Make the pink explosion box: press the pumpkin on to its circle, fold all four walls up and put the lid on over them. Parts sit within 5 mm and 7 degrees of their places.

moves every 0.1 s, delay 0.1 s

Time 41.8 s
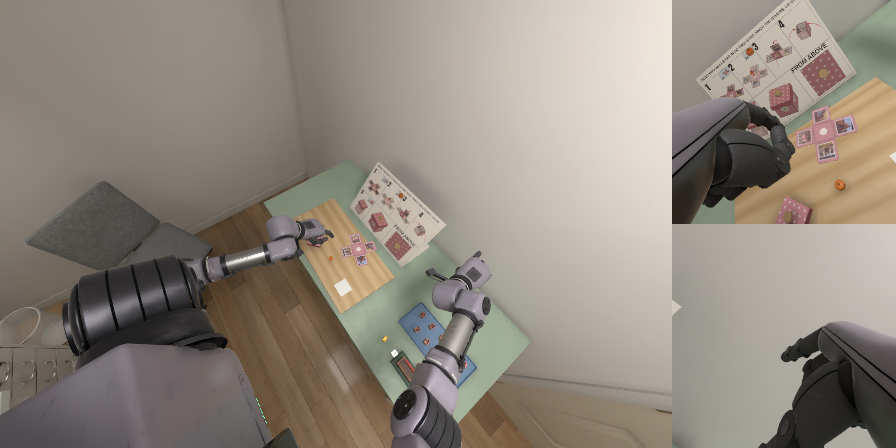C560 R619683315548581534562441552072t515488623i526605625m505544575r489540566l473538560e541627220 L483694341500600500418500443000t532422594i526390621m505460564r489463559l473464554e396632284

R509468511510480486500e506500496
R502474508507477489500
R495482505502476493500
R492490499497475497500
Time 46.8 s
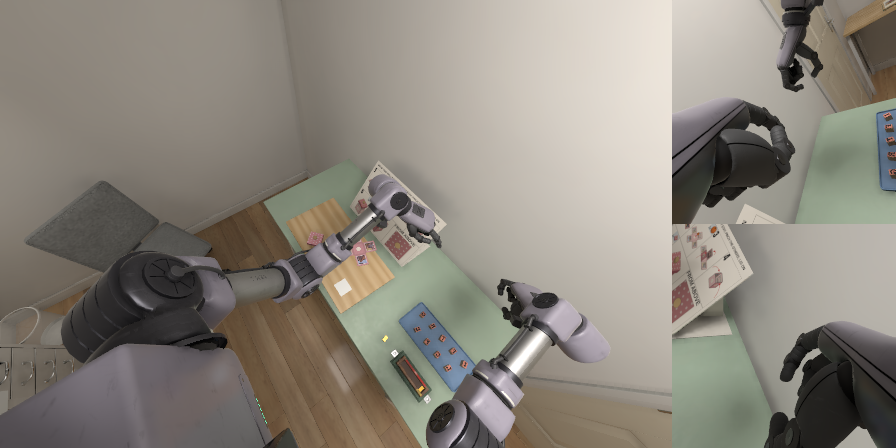C560 R627672282500600500528500596018t515523609i523569610m505543575r489540566l473537559e554622216 L568658328523597491409524534000t532422594i526390622m505460564r489463559l473464554e479639291

Re500514501 Le503513503
Re501516502 Le504515503
Re501517502 Le505516504
Re501517503 Le505516504
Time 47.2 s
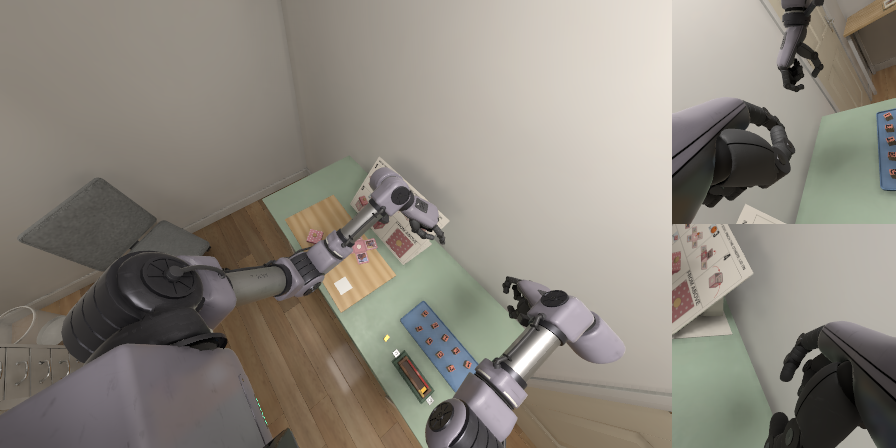C560 R626668282500600500528500596018t515523609i523569610m505543575r489540566l473537559e554624216 L568653328523597492409524534000t532422594i526390622m505460564r489463559l473464554e480640292

Re502516503 Le505515504
Re502516503 Le505515504
Re503516503 Le506515505
Re503514503 Le506514505
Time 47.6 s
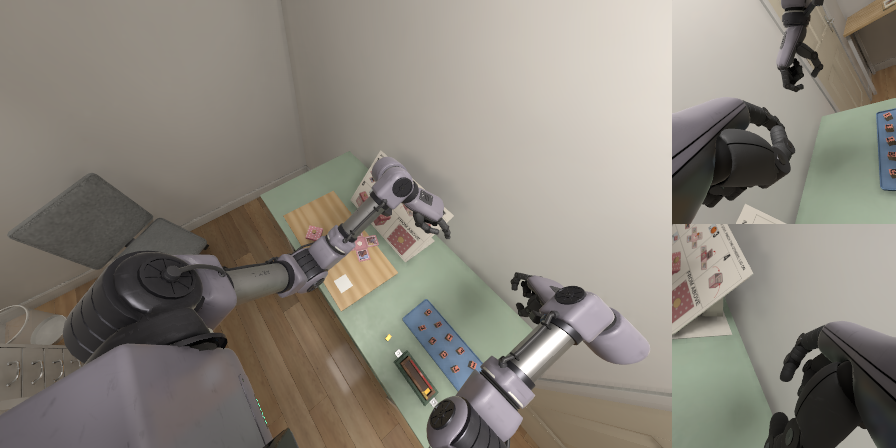C560 R627658280500600500529500596018t515523609i523569610m505543575r489540566l473537559e555622216 L568644327523597491409524534000t532422594i526390622m505460564r489463559l473464554e483638293

Re503513503 Le505513504
Re502510502 L500500500e504510503
R500501500e502508502 Le504508503
Re502506501 Le503507502
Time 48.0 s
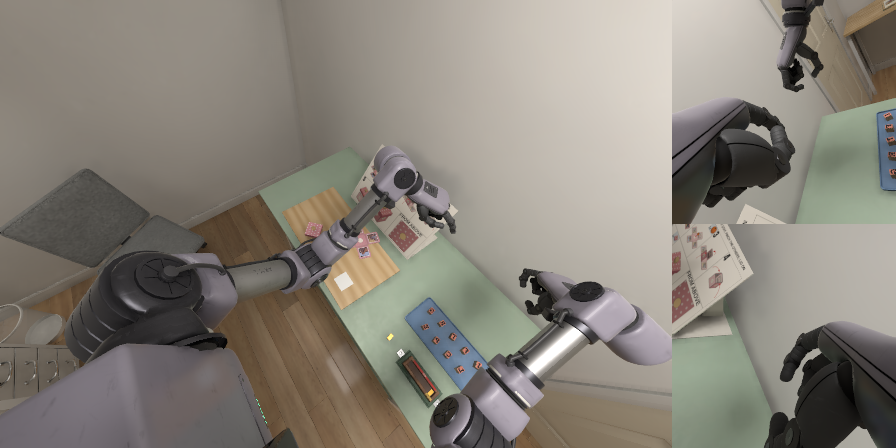C561 R627653284500600500529500596018t515523609i523569610m505543575r489540566l473537559e555623221 L568638331523597491409524534000t532422594i526390622m505460564r489463559l473464554e485638299

L500501500
hold
hold
hold
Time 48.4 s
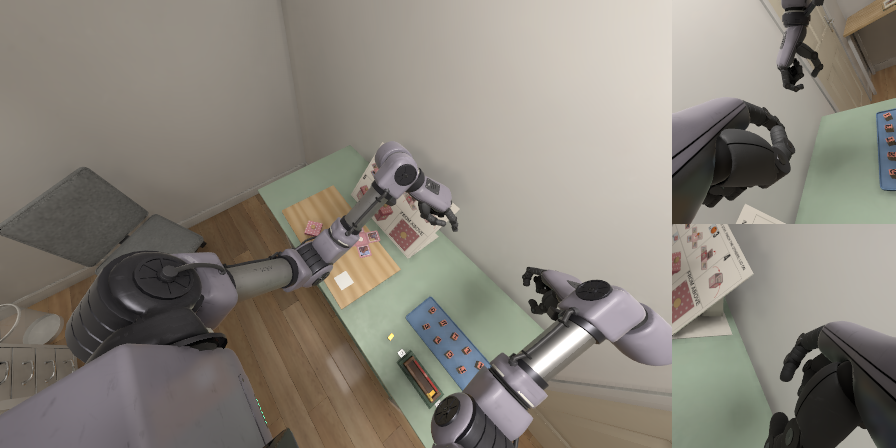C560 R627649288500600500528500596018t515523609i523569610m505543575r489540566l473537559e556621225 L568634334523597491409524533000t532422594i526390622m505460564r489463559l473464554e486636303

hold
B497503505
B491509517
B482516531
B475522543
